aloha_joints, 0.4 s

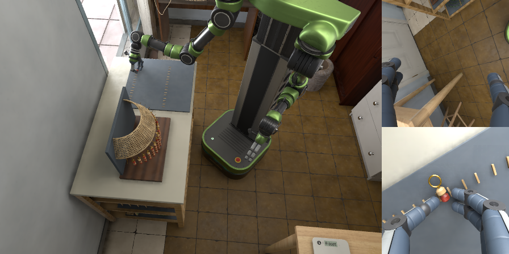R joints 66 24 76 40 -93 102, 360 -687 26, 0 0 -100, -96 -28 0, 17, tips 0 -17 145, 12 18 147, -12 16 146. L joints 8 -34 134 0 -108 -1, 300 252 22, 52 7 -85, -84 -11 -53, 126, tips 0 75 145, 12 -74 147, -12 -74 146. Torso joints 595. Base. Camera 974 427 1340, -36 -35 -86, -70 71 0
[0.145, -0.599, 2.347, -0.002, -1.887, -0.010, 1.00, 0.000, 0.075, 0.145, 0.012, -0.074, 0.147, -0.012, -0.074, 0.146, 1.160, 0.418, 1.321, 0.695, -1.624, 1.775, 0.14, 0.000, -0.017, 0.145, 0.012, 0.018, 0.147, -0.012, 0.016, 0.146, 0.595, 0.000, 0.000, 0.000]

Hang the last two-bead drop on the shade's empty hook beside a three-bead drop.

[0.143, -0.599, 2.347, -0.002, -1.888, -0.007, 1.00, 0.000, 0.075, 0.145, 0.012, -0.074, 0.147, -0.012, -0.074, 0.146, 1.160, 0.419, 1.317, 0.696, -1.622, 1.773, 0.07, 0.000, -0.013, 0.145, 0.012, 0.012, 0.146, -0.012, 0.012, 0.146, 0.595, 0.000, 0.000, 0.000]
